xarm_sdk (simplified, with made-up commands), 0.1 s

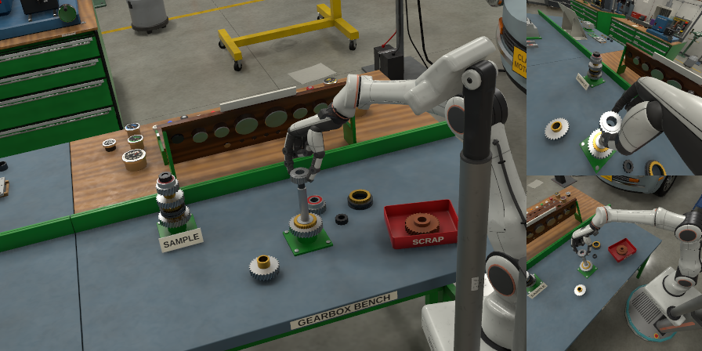R 586 415 240, -22 26 -94, 76 65 0, 31, tips 21 31 176, 22 101 178, 9 64 89, -14 60 80, -31 60 72. Base. Camera -1033 524 1249, 85 0 -53, -8 -99 -12
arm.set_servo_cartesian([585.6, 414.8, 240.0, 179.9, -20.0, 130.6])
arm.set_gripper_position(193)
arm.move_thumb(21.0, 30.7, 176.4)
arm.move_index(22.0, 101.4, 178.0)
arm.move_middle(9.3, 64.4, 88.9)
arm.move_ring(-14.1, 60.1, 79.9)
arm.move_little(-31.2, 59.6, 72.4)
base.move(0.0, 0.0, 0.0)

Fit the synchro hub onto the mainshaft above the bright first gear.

arm.set_servo_cartesian([585.4, 415.2, 239.7, 180.0, -19.9, 130.6])
arm.set_gripper_position(99)
arm.move_thumb(24.2, 62.5, 168.3)
arm.move_index(25.7, 70.7, 169.8)
arm.move_middle(9.3, 64.4, 88.8)
arm.move_ring(-14.3, 60.4, 79.8)
arm.move_little(-30.7, 59.6, 72.2)
base.move(0.1, 0.1, 0.0)
